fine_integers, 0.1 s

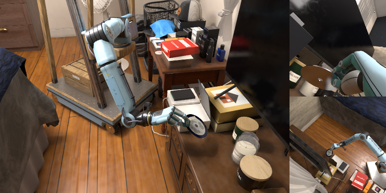R 952 -407 130, 87 29 -40, 38 13 92, 0, tips 15 40 124, 24 52 125, 6 53 125, -10 42 57, -22 41 51. Camera 1222 -1065 778, -48 65 -59, 81 59 0
95152,-40667,12995,12861,17838,11623,0,1514,4033,12371,2440,5234,12528,594,5260,12549,-1023,4157,5681,-2176,4134,5141

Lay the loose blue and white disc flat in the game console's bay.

90978,-34814,13131,11424,19342,12614,0,1679,5187,11978,2167,4564,12256,545,4558,12190,-1048,4162,5685,-2161,4200,5067
